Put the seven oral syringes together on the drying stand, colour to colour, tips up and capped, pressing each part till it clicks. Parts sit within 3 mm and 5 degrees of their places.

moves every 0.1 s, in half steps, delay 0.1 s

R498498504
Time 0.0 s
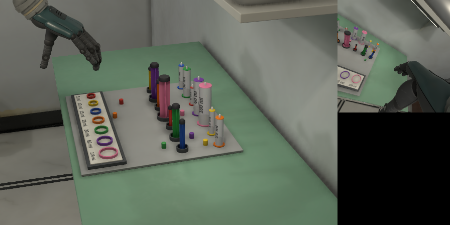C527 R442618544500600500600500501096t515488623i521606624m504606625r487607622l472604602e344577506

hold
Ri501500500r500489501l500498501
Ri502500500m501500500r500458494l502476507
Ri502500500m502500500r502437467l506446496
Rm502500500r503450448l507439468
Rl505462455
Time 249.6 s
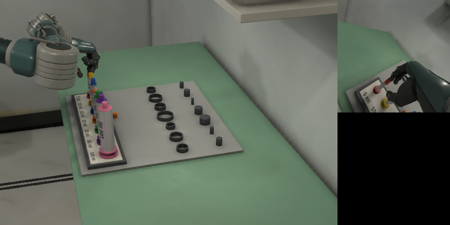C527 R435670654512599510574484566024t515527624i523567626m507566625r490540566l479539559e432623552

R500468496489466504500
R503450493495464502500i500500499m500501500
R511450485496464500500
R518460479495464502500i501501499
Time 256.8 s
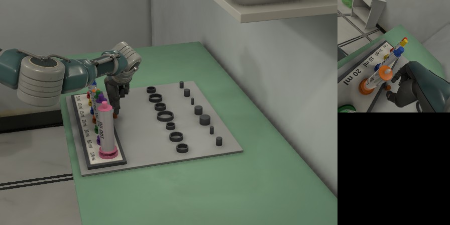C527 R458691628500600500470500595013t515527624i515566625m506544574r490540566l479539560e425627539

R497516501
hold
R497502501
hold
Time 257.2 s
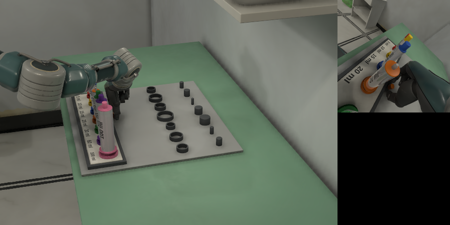C527 R458694628500600500470500595013t515527624i515566625m506544574r490540566l479539560e425629539

Rt500504500i500497500
hold
Rt500504500i500497500
Rt500503500i500497500
Rt500503500i500497500
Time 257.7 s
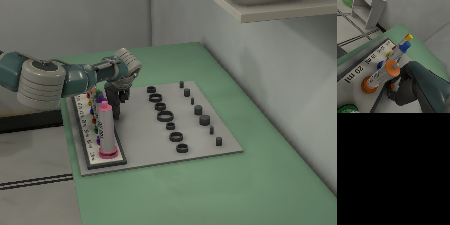C527 R458694628500600500470500595008t515531624i516563625m506544574r490540566l479539560e425629539

Rt500503500i500497500
Rt500503500i500496500
Rt500504500
Rt500502499i500498499
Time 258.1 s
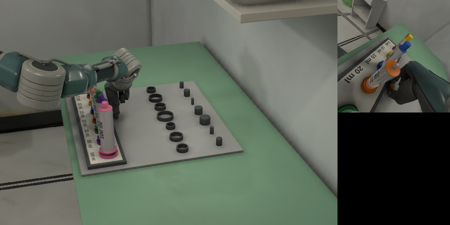C527 R458694628500600500470500595003t515534624i516560625m506544574r490540566l479539560e425629539

Rt500506498i501494498m500500498r500500498l500500498
Rt501510496i502490496m500500497r500500497l501500497
Rm500500497
Rt501510497m500500497r500500497l501501497
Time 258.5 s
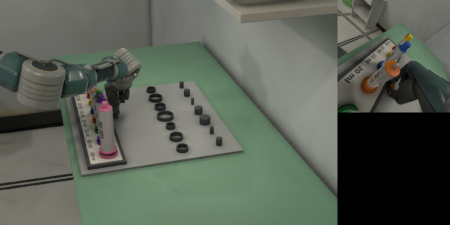C527 R458694628500600500470500595002t515535624i516559625m506544572r490540564l479539558e425629539

Rm500500497r500500497
Rm500500497r500500497l500500498
Rm500500497r500500497l500500498
hold
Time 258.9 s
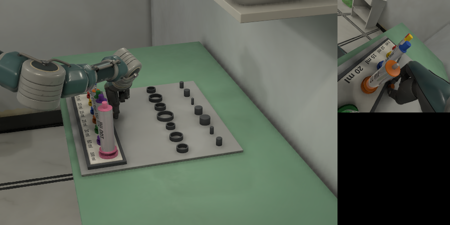C527 R458694628500600500470500595001t515535624i516559625m506544568r490540561l479540555e425629539

R499490502500496500500m500500497r500501497l500501498e505492504
R497474501500488500500e507484505
R498450499500480500500m500500497l500501498e508476506
R493426495500476500500r499501499
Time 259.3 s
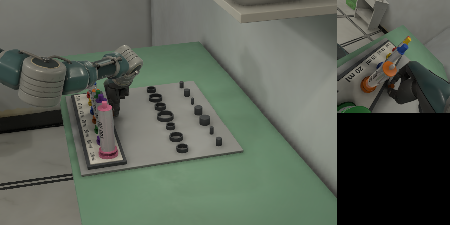C527 R458691627500600501465500594001t515535624i516559625m507544565r491541558l479541552e425627540

R490410489500474500500
R485402480500474500500m500501499r499501499l500501499
R481406472500476500500e498458488
R477416468498476499500e493458482
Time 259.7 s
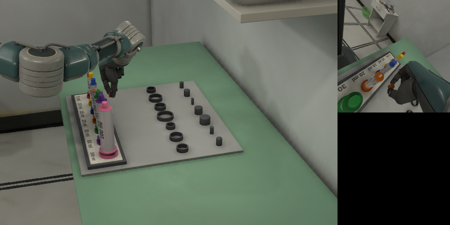C527 R456673624500600501449499586002t515535624i516559625m507545563r490542556l478542551e426620539

R478438471497480501500
R483466479499488502500
R490488489
hold
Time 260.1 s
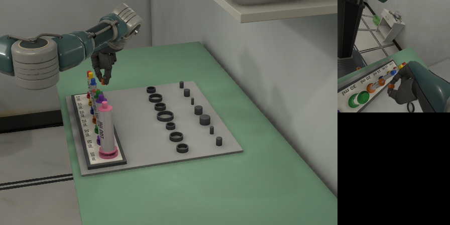C527 R452662619500600501439499579002t515535624i516559625m507545563r490542556l478542551e424614536

hold
R497500501
hold
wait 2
R491500501
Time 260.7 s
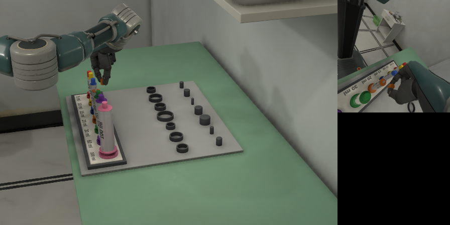C527 R452662618500600501439499579002t515535624i516559625m507545563r490542556l478542551e424614535

R485500500
R477500497t502510497r500501499
R474500495
R477502497
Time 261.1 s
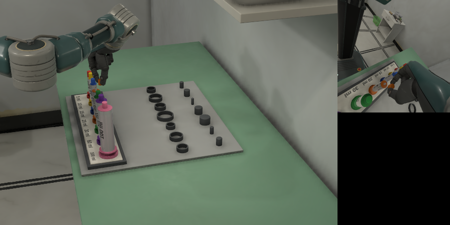C527 R450662618500600501439499579002t515535624i516559625m507545563r490542556l478542551e423614533

R487506501
R493510501
R497514501
R497514501
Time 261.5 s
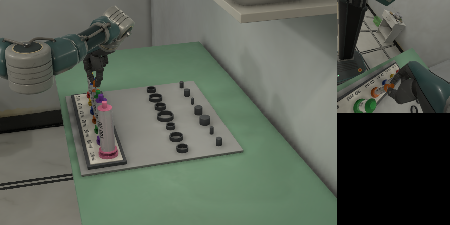C527 R447663617500600501439499579002t516535624i516559625m507545563r490543556l478542551e422615532

R499512502
hold
hold
R497500503
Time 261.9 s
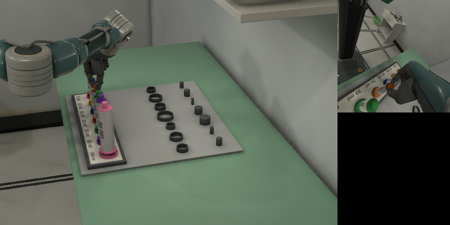C527 R447666617500600501439499579002t516535624i516559625m507545563r490543556l478542551e421616532

hold
Rt501508498i501493498
Rt500503499i500498499
Rt500499500i500501500
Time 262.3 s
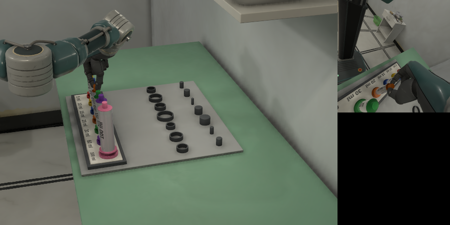C527 R447666617500600501439499579002t516535624i516559625m507545563r490543556l478542551e421616532

R499500502i500501500
Rt500498500i500502500
Rt500498500i500502500
R497498501t500497500i500503500
